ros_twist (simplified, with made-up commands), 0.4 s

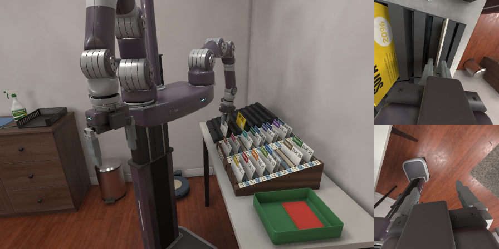R 213 -404 395, 0 0 -100, 0 -100 0, 94. L -42 566 105, -13 -13 -98, -71 -68 18, 20. Base. Camera 706 -679 671, -61 70 -37, 77 64 -5

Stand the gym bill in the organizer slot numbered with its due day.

right_twist: {linear: {x: 0.000, y: 0.000, z: 0.000}, angular: {x: 0.00, y: 0.00, z: 0.00}}
right_gripper: {position: 0.094}
left_twist: {linear: {x: -0.002, y: -0.003, z: -0.008}, angular: {x: -0.01, y: 0.00, z: 0.00}}
left_gripper: {position: 0.020}
cmd_vel: {linear: {x: 0.000, y: 0.000}, angular: {z: 0.000}}
